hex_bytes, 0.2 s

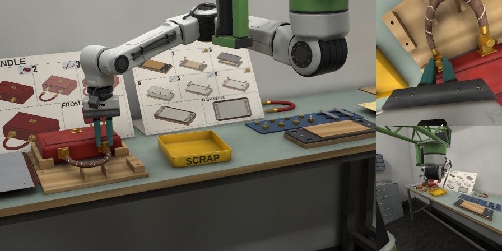R -248 504 1586, 0 100 0, -99 0 -12, 20. Base. Camera 563, -1 28 96, 100 4 0

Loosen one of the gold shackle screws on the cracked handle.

800800800800800800FFF800800800
